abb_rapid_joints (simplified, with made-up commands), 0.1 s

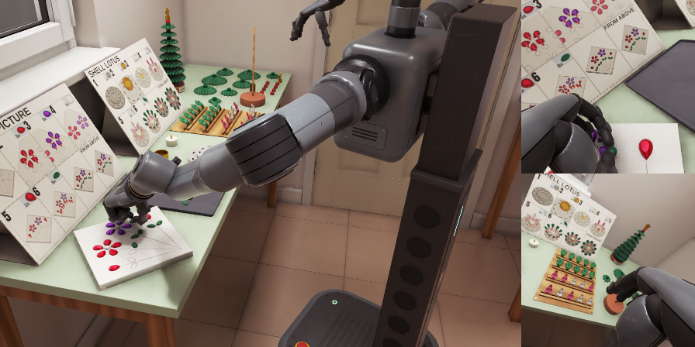R joints 69 131 -55 129 -71 56 -155, 419 -298 1096, 0 1 -100, 100 0 0, 96, tips 17 -13 122, 29 106 123, 6 107 125, -18 107 121. L joints -17 94 -21 116 36 -25 73, 486 435 791, 5 -14 -99, -98 -21 -2, 0, tips 17 -33 108, 25 -54 109, 6 -44 70, -13 -41 62. Torso joints 600. Camera -251 1021 1455, 46 -73 -50, -83 -55 3
T_ROB_R: MoveAbsJ [68.8,131.1,-54.8,129.4,-71.3,56.4,-155.4], v10, fine, tool0;
T_ROB_R: g_MoveTo 96.0;
T_ROB_R: Set_thumb [16.9,-12.7,121.9];
T_ROB_R: Set_index [29.1,106.0,123.5];
T_ROB_R: Set_middle [5.6,107.0,124.6];
T_ROB_R: Set_ring [-18.0,106.8,121.1];
T_ROB_L: MoveAbsJ [-16.6,93.5,-21.1,115.7,35.6,-24.9,72.5], v10, fine, tool0;
T_ROB_L: g_MoveTo 0.0;
T_ROB_L: Set_thumb [17.0,-32.8,108.0];
T_ROB_L: Set_index [24.6,-54.5,109.2];
T_ROB_L: Set_middle [5.6,-44.0,70.1];
T_ROB_L: Set_ring [-13.3,-41.2,62.3];
Set_torso [600.2];

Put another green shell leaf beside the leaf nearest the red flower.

T_ROB_R: Set_thumb [16.8,-12.7,121.9];
T_ROB_L: MoveAbsJ [-26.3,97.2,-14.7,115.4,33.6,-20.4,76.3], v400, fine, tool0;
T_ROB_L: Set_thumb [18.0,-34.9,106.7];
T_ROB_L: Set_index [24.7,-52.4,108.1];
T_ROB_L: Set_middle [5.6,-44.0,70.4];
T_ROB_L: Set_ring [-13.2,-40.8,62.6];
